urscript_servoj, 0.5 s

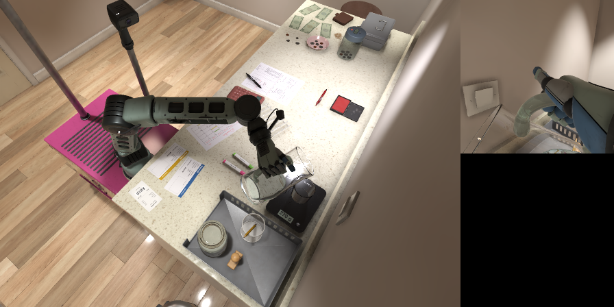R joints 21 21 55 73 96 -63 -60, 995 15 331, 76 6 -65, 37 -86 35, 0, tips 52 82 66, 18 34 58, 4 35 49, -11 36 48, -25 39 58. Camera 1045 -367 1001, -29 44 -85, 83 56 1
servoj([0.3712, 0.3581, 0.9540, 1.2678, 1.6817, -1.1065, -1.0505])
rq_move(255)
set_thumb([0.052, 0.082, 0.066])
set_index([0.018, 0.034, 0.058])
set_middle([0.004, 0.035, 0.049])
set_ring([-0.011, 0.036, 0.048])
set_little([-0.025, 0.039, 0.058])

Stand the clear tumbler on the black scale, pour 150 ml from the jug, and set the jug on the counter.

servoj([0.1613, 0.4437, 0.8683, 1.2200, 1.6104, -1.4412, -1.0466])
set_thumb([0.055, 0.080, 0.067])
set_index([0.019, 0.035, 0.054])
set_middle([0.004, 0.037, 0.046])
set_ring([-0.011, 0.037, 0.045])
set_little([-0.025, 0.039, 0.057])
